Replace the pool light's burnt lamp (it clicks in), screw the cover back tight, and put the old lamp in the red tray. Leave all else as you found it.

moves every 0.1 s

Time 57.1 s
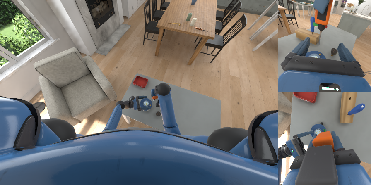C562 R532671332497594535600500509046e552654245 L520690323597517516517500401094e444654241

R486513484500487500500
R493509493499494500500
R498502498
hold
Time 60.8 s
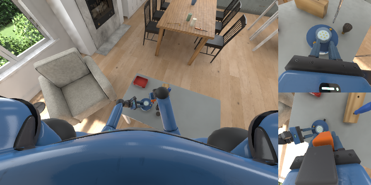C562 R529674329494594535599500517046e554654240 L509716328582556515517501402030e446654247

R497505502
R494511503
R495514502
R498514501
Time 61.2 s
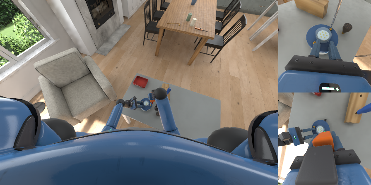C562 R527679330494594535599500517046e554654239 L509716328582556515517501402030e446654247

R500512501
R501511501
hold
R501510502
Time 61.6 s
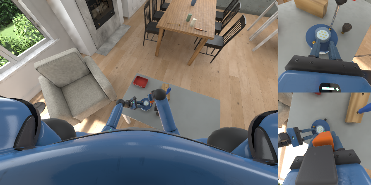C562 R527681330494593535599500517046e554654240 L510716329582556515517501402030e446654249

hold
hold
hold
hold
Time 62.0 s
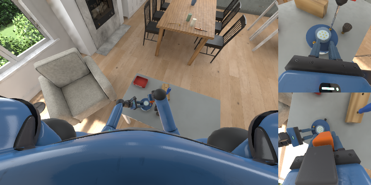C562 R527681330494594535599500517046e554654239 L510716329582556515517501402030e446654248

R500511502
R500512502
hold
hold
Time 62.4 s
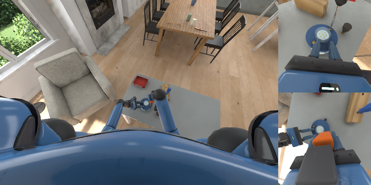C562 R527681330495594535599499517046e554654240 L510716329582556515517501402030e446654248

hold
hold
hold
hold
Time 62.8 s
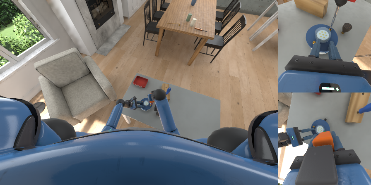C562 R527681330495594535599499517046e554654239 L510716329582556515517501402030e446654248

hold
hold
hold
hold
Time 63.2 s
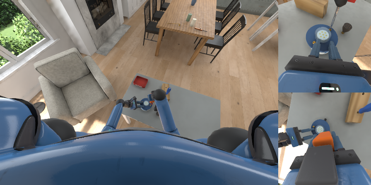C562 R527682330495594535599499517046e554654239 L510716329582556515517501402030e446654248

hold
hold
hold
R501509502
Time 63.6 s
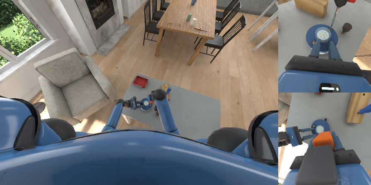C562 R527682330494594534598500519046e554654239 L509716329582556515517501402030e446654248

hold
hold
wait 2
R501505501500501501500
R501501501500500501500
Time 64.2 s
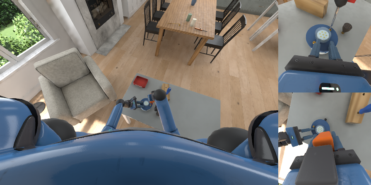C562 R527682330494594535598500518046e554654238 L510716328582556515517501402030e446654248

R500500502500498500500
R500499502500497500500
R500497501
R500495501500499500500
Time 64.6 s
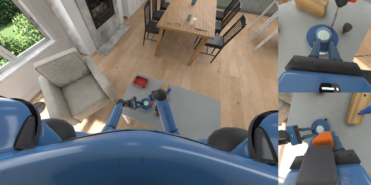C562 R527681329492594534598500521046e554654238 L509716328582556515517501402030e446654247

R500493501500499500500
R500493501
R500496501
hold
